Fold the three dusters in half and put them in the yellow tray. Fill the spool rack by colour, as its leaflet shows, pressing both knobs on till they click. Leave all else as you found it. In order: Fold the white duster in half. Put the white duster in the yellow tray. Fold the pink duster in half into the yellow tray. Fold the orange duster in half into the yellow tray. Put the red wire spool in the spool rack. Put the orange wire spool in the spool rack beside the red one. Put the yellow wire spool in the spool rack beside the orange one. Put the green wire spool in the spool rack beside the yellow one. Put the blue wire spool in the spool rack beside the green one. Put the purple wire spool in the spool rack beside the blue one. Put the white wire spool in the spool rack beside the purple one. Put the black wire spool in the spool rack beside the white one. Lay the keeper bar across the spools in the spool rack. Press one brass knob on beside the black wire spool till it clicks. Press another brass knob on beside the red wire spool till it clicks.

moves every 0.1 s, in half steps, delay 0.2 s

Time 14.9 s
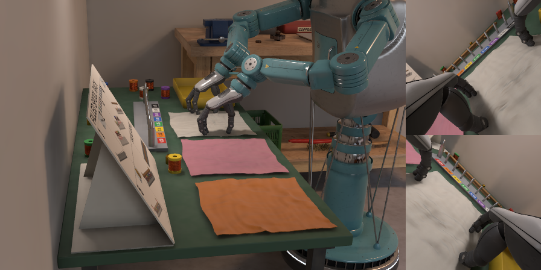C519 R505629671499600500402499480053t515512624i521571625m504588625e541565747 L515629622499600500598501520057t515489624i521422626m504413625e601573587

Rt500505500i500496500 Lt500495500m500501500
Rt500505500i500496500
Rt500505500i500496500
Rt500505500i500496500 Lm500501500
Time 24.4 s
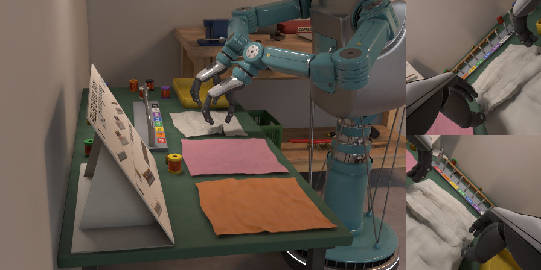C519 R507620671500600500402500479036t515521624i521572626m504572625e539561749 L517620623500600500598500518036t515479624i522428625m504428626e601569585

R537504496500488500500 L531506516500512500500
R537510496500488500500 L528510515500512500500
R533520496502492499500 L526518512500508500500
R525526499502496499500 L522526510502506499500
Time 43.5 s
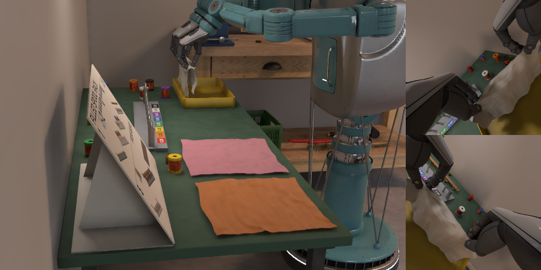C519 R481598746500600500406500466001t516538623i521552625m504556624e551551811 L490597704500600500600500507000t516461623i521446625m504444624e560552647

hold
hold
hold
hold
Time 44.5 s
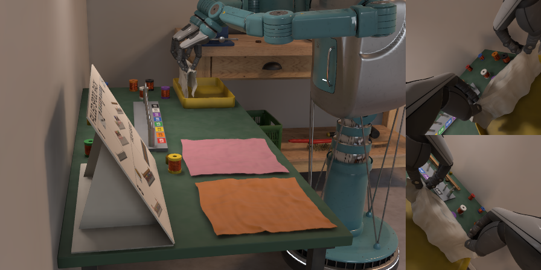C519 R481600746500600500406500466001t516538623i521552625m504556624e551552811 L490600704500600500600500507000t516461623i521446625m504444624e560553647

R529516505 L529518505
R535518507 L535516507
R537518507 L537514507
R537516510 L537516507e502506487
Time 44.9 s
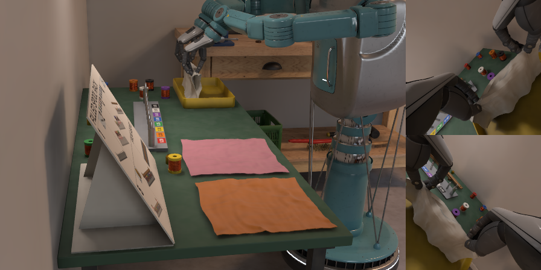C519 R486602747500600500406500466001t516538623i521552625m504556624e554553814 L495603705500600500600500507000t516461623i521446625m504444624e560555645

R536516508 L535518507e501506490
R535520507 L533520508e502508492
R533522508 L532522506
R530524507 L532524506
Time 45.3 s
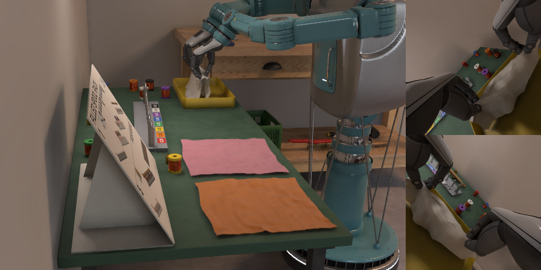C519 R494606748500600500406500466001t516538623i521552625m504556624e558554818 L503606707499600500600501507000t516461623i521446625m504444624e560557642

R529528508 L529526505
R528530506 L526530505
R525532506 L524532504
R522532505 L524534504
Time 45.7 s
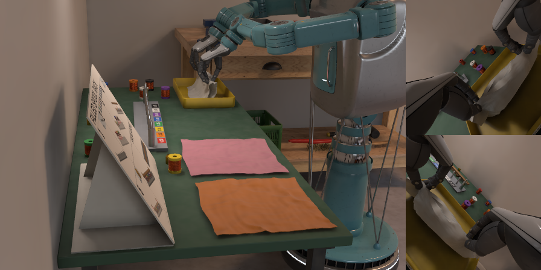C519 R501611750500600500406500466001t516538623i521552625m504556624e561555821 L509611708499600500600501507000t516461623i521446625m504444624e561560641

R519534505 L521534503
R517534504 L517534504
R514532503e504504502 L513532502
R511528503 L510528501
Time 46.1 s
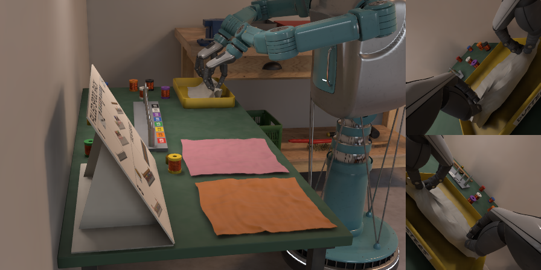C519 R505618751500600500406500466001t516538623i521552625m504556624e564558823 L514618709500600500600500507000t516461623i521446625m504444624e562564641

R507520503 L507522500
R504516502 L506514501
R501508502 L503506501
Rm500498500
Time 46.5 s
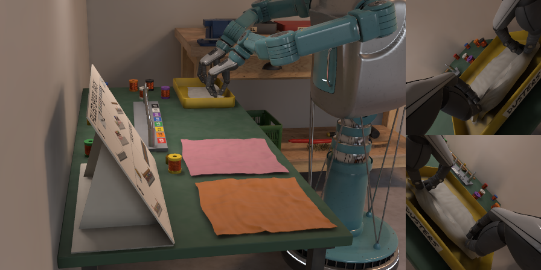C519 R508624751500600500406500466001t516538623i521552625m504556624e564559823 L516624710500600500600500507000t516461623i521446625m504444624e563568641

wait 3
Rt500506498i500497498m500499499 Lt500495498i500504498m500501500
Rt500500499i500503500m500504500 Lt500501500i500498500m500497501
Rt500493501i500510501m500508501 Lt500508501i500491500m500492501
Rt499490501i500512501m500509501 Lt500511501i500489500m500491501
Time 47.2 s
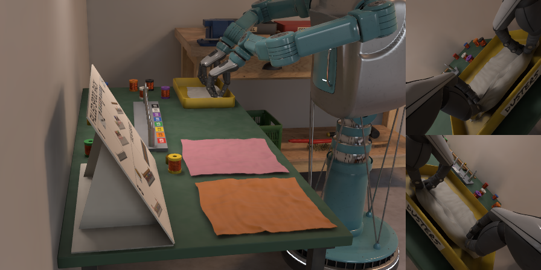C519 R508625751500600500406500466001t516538624i521552625m504555625e564559823 L517625710500600500600500507001t516461623i521446625m504444624e563568641

Lt500510501
hold
Rt500498500
hold
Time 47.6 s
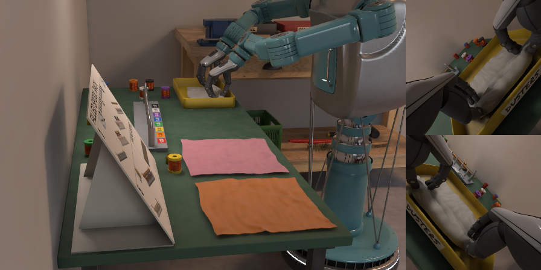C519 R508625752500600500406500466018t515530624i521563625m504564626e564559823 L517625709500600499600500507019t515470624i521436625m504435625e563568641

hold
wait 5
R500496500 L500498500
R500490500 L500490500
R500480500 L500480500
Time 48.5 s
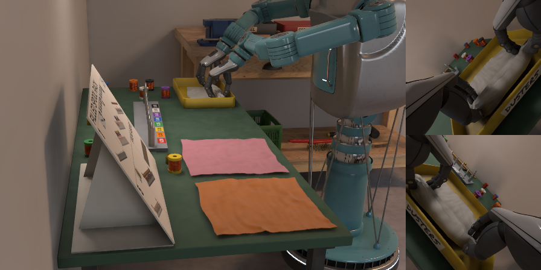C519 R508625751500600500406500466021t515528624i521565625m504565626e564559823 L517625710500600500600500507022t515472624i521435625m504434626e563568641

R500470500 L500470500e495478496
R500462500 L500464500
R500458500 L500460500
R500460500 L500460500
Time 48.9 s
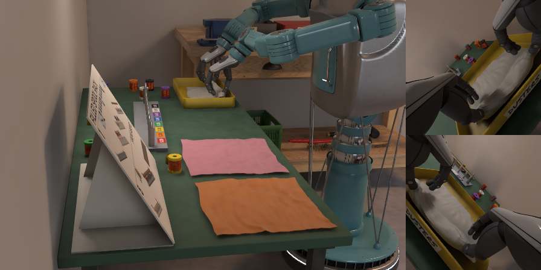C519 R508620752500600500406500466021t515528624i521565625m504565626e565558824 L517620710500600500600500507022t515472624i521435625m504434626e563566641

R498466501 L498464501
R500472500 L500472500
R500480500 L500478500
R500486500 L500486500
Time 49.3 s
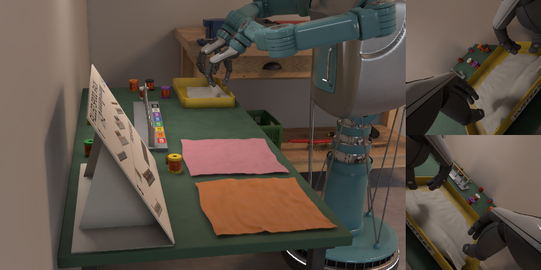C519 R508612752500600500406500466021t515528624i521565625m504565626e565555825 L517612710500600500600500507022t515472624i521435625m504434626e562562640

hold
hold
hold
R494504499t500495500i500506500m500506500 L493504500t500505500i500494500m500495500
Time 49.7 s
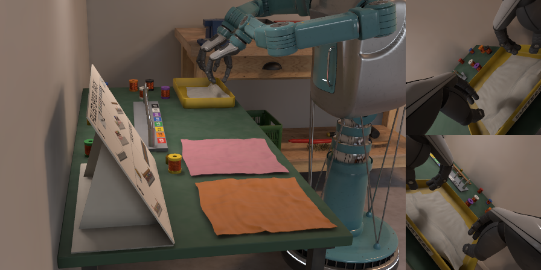C519 R508610752500600500406500466021t515528624i521565625m504565626e565554825 L517610710500600500600500507022t515472624i521435625m504434626e561561640

R487508498t500489500i500511500m500511500 L486508500t500511500i500489500m500489500
R481512495t500485500i500515500m500515500 L477512498500502500500t500515500i500485500m500485500
R475514494499502498500 L472514496
R472516494 L466516495
R469520496500502500500 L463518497502502499500
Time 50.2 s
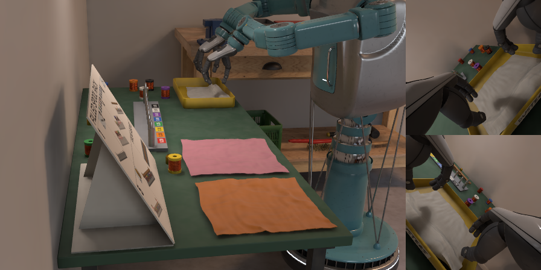C519 R506611751500600500406500466040t515519624i521575626m504575626e564555824 L514611710500600500600500506041t515481624i521425625m504425626e561561641

R471526495 L466524498e499502510
R474530495 L470530497
R481534495500502500500 L477534498
R487538498e491510489 L487538498
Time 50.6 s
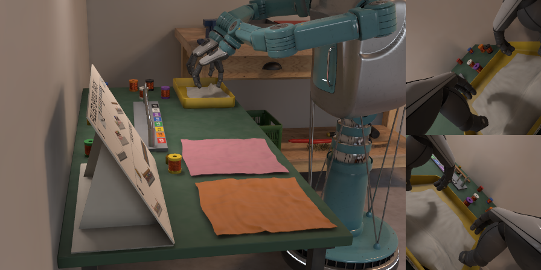C519 R500615750501600500406501467053t515513624i521581625m504581626e561557820 L507615709501600500600499505054t515487624i521419625m504419626e562562643

R494538499 L494536499
R497530499 L497530499
R497524499 L497522499
R497516499 L497516499
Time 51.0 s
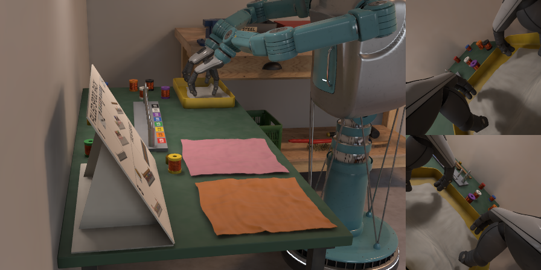C519 R497623749501600500405501468053t515513624i521581625m504581626e559560818 L504623709501600500600499505054t515488624i521419625m504419626e562566645

L497510499
L500504500
R500500500
hold
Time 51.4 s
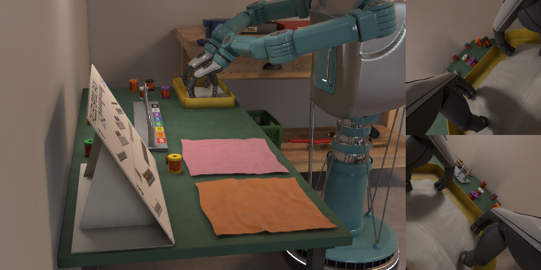C519 R496626749501600500405501468053t515513624i521581625m504581626e558561817 L503626708500600500600500505054t515488624i521419625m504419626e563567645

hold
R500502500
R500504500 L500502500
R500506500 L500506500
R500506500 L500508500
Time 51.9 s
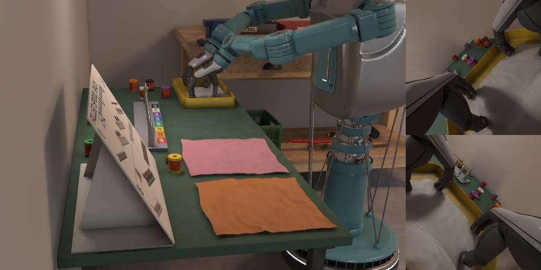C519 R496627749501600500405501468053t515513624i521581625m504581626e558561817 L503626708500600500600500505054t515488624i521419625m504419626e563568645

R500504500 L500506500
R500504500 L500506500
R500506500
R500508500 L500506500
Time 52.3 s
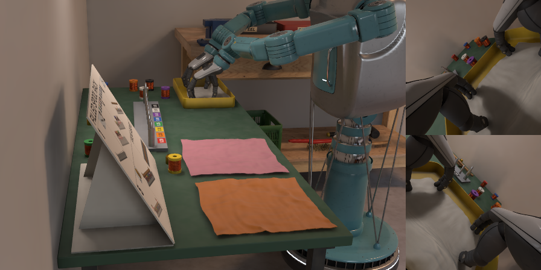C519 R496628749500600500405500468053t515513624i521581625m504581626e558562817 L503627708500600500600500505054t515488624i521419625m504419625e563568645

Rm500501500
hold
Rm501501500
Ri500501500m501501500 Lm499500500
Rt501500501 Lt499500500
Rm500501500
Lm500499500
Rt501503500i500497500m500498500 Lt500497500i500503500m500503500
R501506502t500508500i500492500m500492500 Lt500491500i500508500m500508500
Rt500512500i500488500m500488501 Lt500488500i500512500m500512500
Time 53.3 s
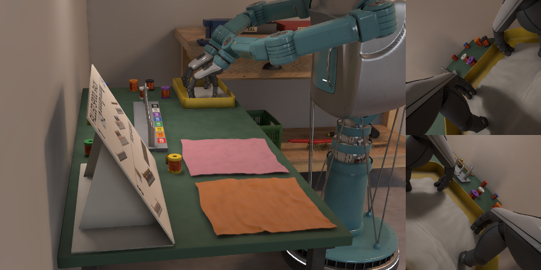C519 R496628749501600500405501468054t515512625i521581625m504582625e558562817 L503628708500600500600500505054t515488624i521419625m504419625e563568646

Ri500488500m500489500 Lt500488500i500512500m500512500
Rt501511500i500495500m500495500 Lt501490500i500505500m500505500
Rt501505500i500496500m500495500 Lt501497500i500504500m500504500
R498506501t501506499 Lt501496500
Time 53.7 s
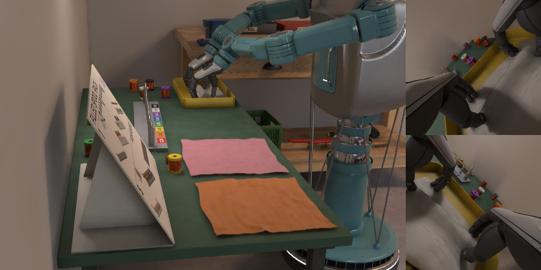C519 R496628749501600500405501468034t514521625i521569626m505570625e558562817 L503627708501600500600499505033t514479624i521431625m504431625e563568646

Ri500496499m500498499 Lt501499500i500501500m500501500
Rt501509498i500493499m500497499 L499504498t501494499i500503499m501502499
R500504500t501510498i500492498m500497499 Lt501490498i499506499m501503499
R500504500 Lt501490498i499506499m500504499
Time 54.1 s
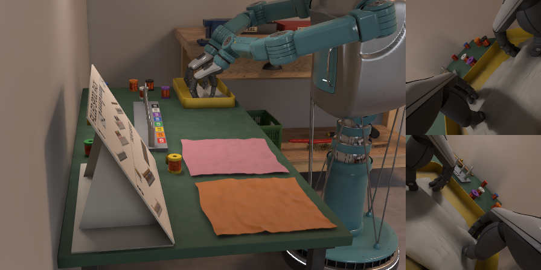C519 R496628749501600500405501468025t515526624i521566625m505567625e558562817 L503627708501600500600499505029t515476625i521433625m504433625e563568646

R500504500m500498500 L500504500t501493498i500505499
R500504500t499500500 L500504500t500495499i500503499m500503500
R500506500t499498501i500501501 Lt500499500i500501500
Rt499497501 L498504501t500502501i500499501m500500501
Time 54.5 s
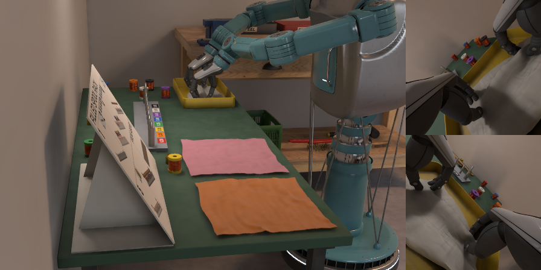C519 R496628749501600500405501468011t516535623i521559624m505563624e558562817 L503628708500600500600500505014t516467622i521440624m504437624e563568645

L498506501
Rt500497501 L500506500t500503501
Rt500496501i500501501 Lm500500501
Lt500503501
R501508502
Lt500503501
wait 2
L500500500t500503501
L500496500
L500492500
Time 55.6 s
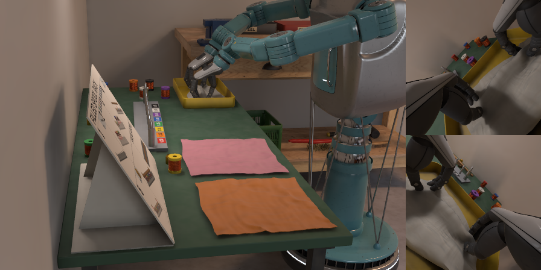C519 R496628749500600500405500468013t516533623i521559625m505563624e558562817 L503628708500600500600500505013t516467623i521439625m504439625e563568645

L500488500
Lt500503501i500495501m500496500
hold
Lm500496500
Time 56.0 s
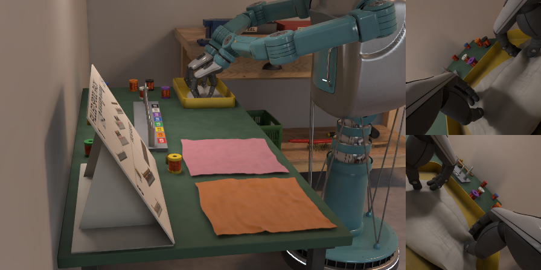C519 R496628749500600500405500468013t516533623i521559625m505563624e558562817 L503626708500600500600500505016t515470624i521439625m504438625e563568645

Li500498500
R500500500500500500500
hold
hold
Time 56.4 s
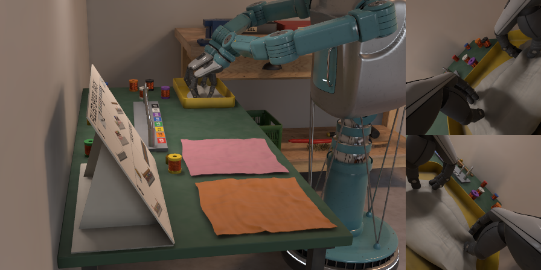C519 R496628749500600500405500468014t516532623i521559625m505563624e558562817 L503626708500600500600500505024t515472625i521434626m504434626e563568645

R500502500
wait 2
L497498499500500496500t500506500i500494500m500495500
L493494500499500491500t500512500i500489500m500489500
L490492499499500491500t500515500i500486500m500486500
hold
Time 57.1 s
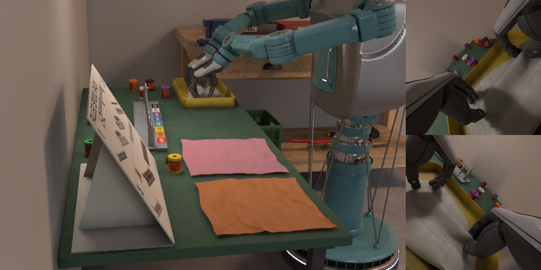C519 R496628749500600500405500468015t516531624i521560625m505563624e558562817 L503626708501600500600499505026t515473625i521433626m504433626e563567645

L494498499
L494500499
L494500499
L496502500
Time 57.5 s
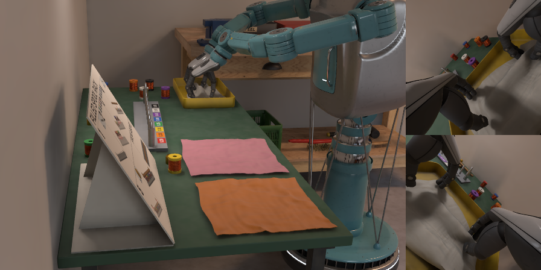C519 R496628749500600500405500468015t516531624i521560625m505563624e558562817 L502625708505600500600495505053t515487625i521419626m504419626e562566647

L496504500
L494506499
L494504499
L496504500
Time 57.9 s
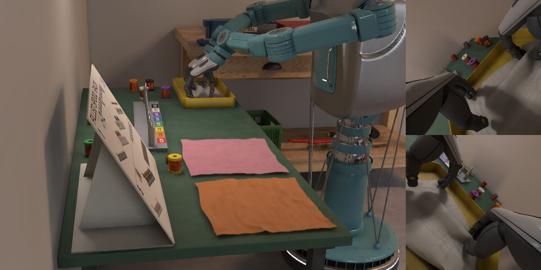C519 R496628749500600500405500468015t516531624i521560625m505563624e558562817 L501625708505600500600495505054t515488625i521419626m504419626e562566647

L496504500
L494506499
hold
hold
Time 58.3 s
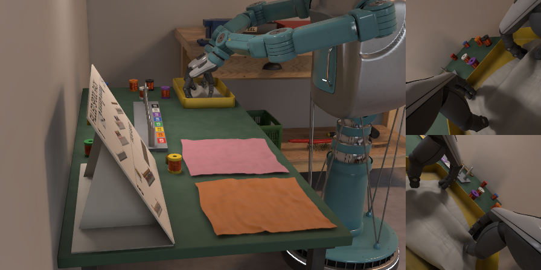C519 R496628749500600500405500468015t516531624i521560625m505563624e558562817 L500626708505600500600495505054t515488625i521419626m504419626e562567648

hold
L500502500
L500504500
L500506500
L500506500
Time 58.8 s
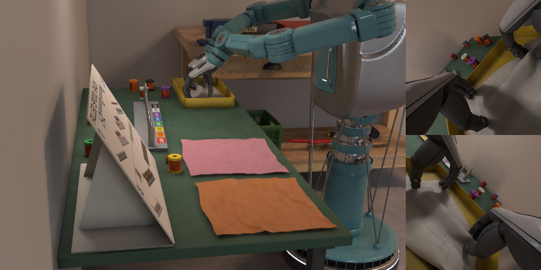C519 R496628749500600500405500468015t516531624i521560625m505563624e558562817 L499626708505600500600495505054t515488625i521419626m504419626e562567648

L500506500
L500506500
L500506500
hold
hold
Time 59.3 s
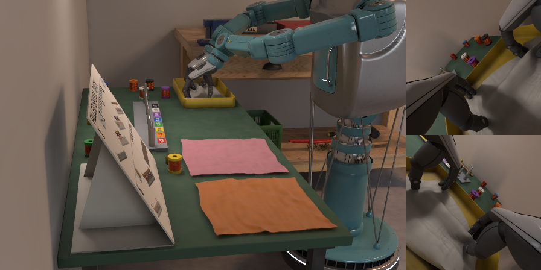C519 R496628749500600500405500468015t516531624i521560625m505563624e558562817 L499627708505600500600495505054t515488625i521419625m504419625e563567649

Lm500499500
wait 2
Li501499500
Lt500499500i501500500m500501500
Lt500493500i500506500m500506500
Lt500488500i500512500m500512500
Lt500488500i500512500m500512500
Lt500496500i500504500m500504500
Lt500495499i500503500m500501500
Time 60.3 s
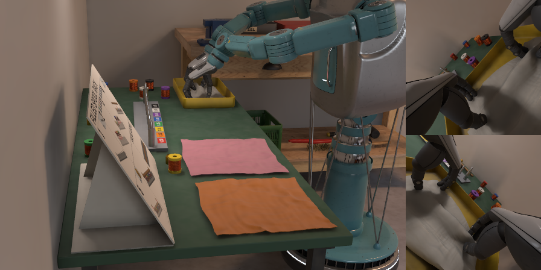C519 R496628749500600500405500468015t516531624i521560625m505563624e558562817 L499627708505600500600495505039t515480625i521426625m504427625e563567649

L502506499t500491498i500505499m500502499
Lt501490498i500507499m500504499
Lt501492498
L500506500t500495499i500504499m500503500
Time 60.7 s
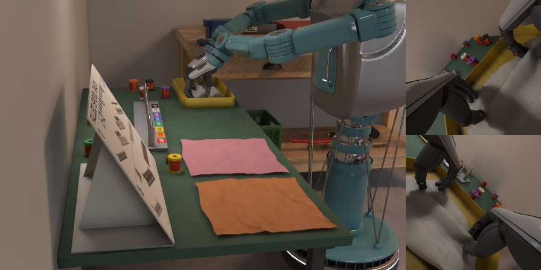C519 R496628749500600500405500468015t516531624i521560625m505563624e558562817 L499627708505600500600495505025t515472624i521433625m504431625e563568649

Lt500497499i500503499m500503500
Lt500498500i500502500
R500500500 L500500500500500500500t499506502i500495502m500498501
Lt499502501i500497501m500499501
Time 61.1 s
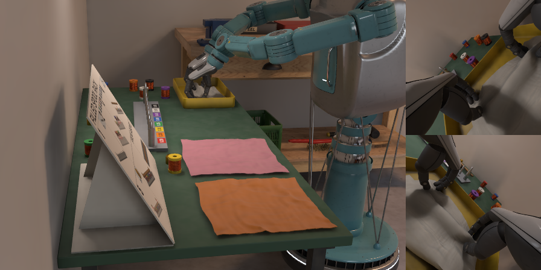C519 R496628749500600500405500468015t516531624i521560625m505563624e558562817 L499628708505600500600495505014t516466622i521438624m504436624e563568649

Lt500497500i500501500m500501500
Lt501492498i500504499m500503499
Li500504499
Lt499508501i500496501m500498501
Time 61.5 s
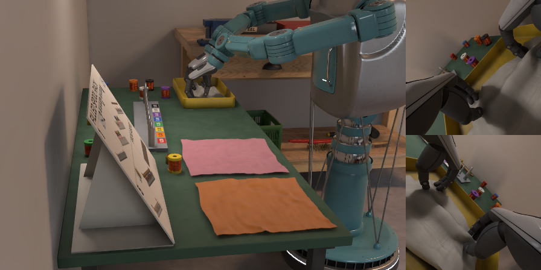C519 R496628749500600500405500468016t516531624i521560625m505563624e558562817 L499628708505600500600495505015t516466623i521437624m504436624e563568649

Lt499510502i500493501
Li500492502m500497501
Lt500504501m500498501
Li500496502m500498501
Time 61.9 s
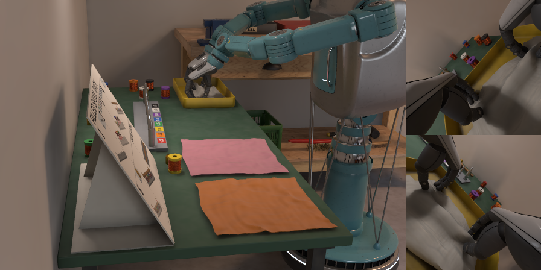C519 R496628749500600500405500468016t516531624i521560625m505563624e558562817 L499628708505600500600495505020t515470624i521435625m504435625e563568649

Li500497501
Lt500502500i500496501m500498500
L498498501501500502500t500507500i500489500m500493500
L499490503500500504500t500512500i500482499m500487499
L500484504t500513500i500480499m500487500
L502482503i500492499
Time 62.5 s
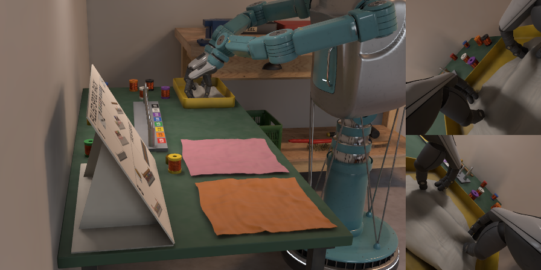C519 R496628749500600500405500468016t516531624i521560625m505563624e558562817 L499627708504600500600496505029t515475624i521430626m504431626e563568648

L504484502i500501500
L506488501i500505500
L508492502
L510494501i500502500
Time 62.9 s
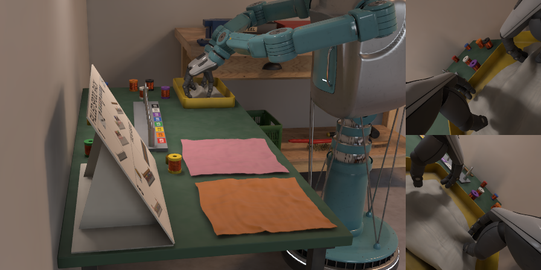C519 R496628749500600500405500468016t516531624i521560625m505563624e558562817 L499624709502600500600497505055t515487624i521415625m504419625e562566648

L513498502
L513502502
L511506503
L507506500
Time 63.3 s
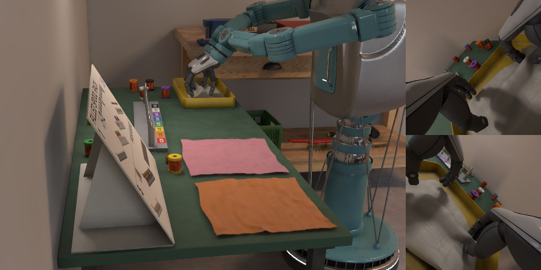C519 R496628749500600500405500468016t516531624i521560625m505563624e558562817 L501622709502600500600498505054t515487624i521418625m504419625e562566646

L504508500
L503510501
L501510502
L501508502
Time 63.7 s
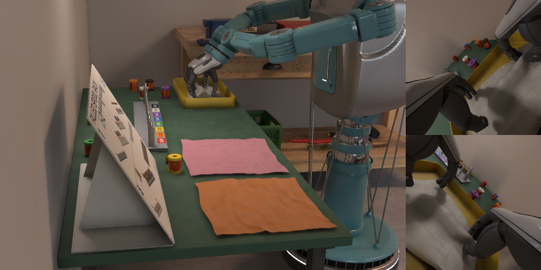C519 R496628749500600500405500468016t516531624i521560625m505563624e558562817 L503624709503600500600497505054t515487624i521419625m504419625e563567646

L500508500
L500508500
L500506500
hold
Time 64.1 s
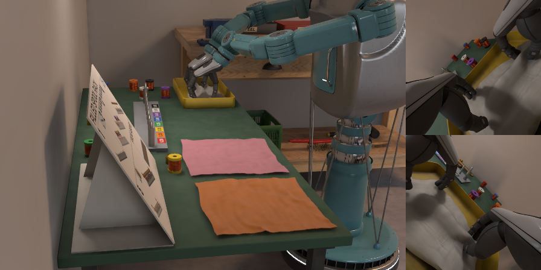C519 R496628749500600500405500468016t516531624i521560625m505563624e558562817 L503625709503600500600497505054t515487624i521419625m504419625e563568646

hold
hold
L500504500
L500506500
L500508500
